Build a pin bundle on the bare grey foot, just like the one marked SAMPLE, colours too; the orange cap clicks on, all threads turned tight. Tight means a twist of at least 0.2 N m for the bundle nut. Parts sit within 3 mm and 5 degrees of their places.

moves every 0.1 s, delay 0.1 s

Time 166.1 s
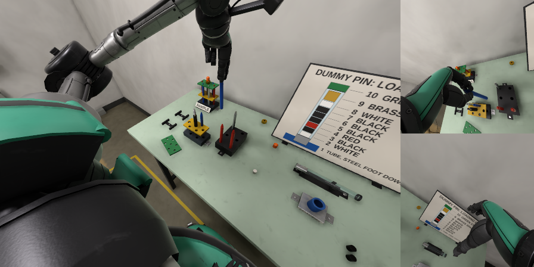C546 R597501316500600500563500577096t515488623i521606624m504606625r487607622l472604602e597495223 L510542351501600500480500402001t516462624i524446625m507444626r490457556l478458551e424524329 E539543

L449502508500486500500
L453506507500487500500
L463516506499490501500
L476529504499494501500
L488540502500496501500
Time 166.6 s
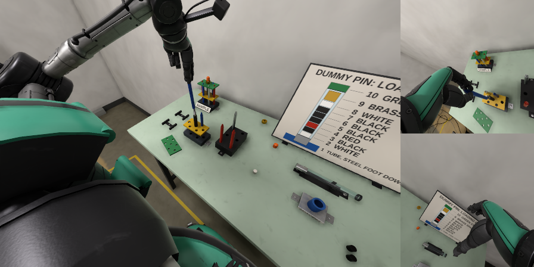C546 R597501316500600500563500577096t515488623i521606624m504606625r487607622l472604602e597495223 L484547356500600500505500400001t516462624i524446625m507444626r490457556l478458551e404525315 E539543

L496546501
L500542500
L500531500
L500518499
L500508499t498483494m499512494
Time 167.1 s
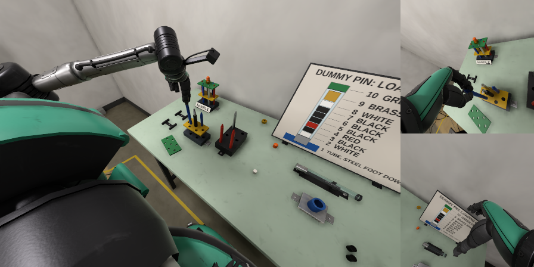C546 R597501316500600500563500577096t515488623i521606624m504606625r487607622l472604602e597495223 L482566356500600500507500400001t516462624i524446625m507444626r490457556l478458551e400526311 E539543

hold
hold
hold
hold
L500499500501500501500
L499499500502500503500
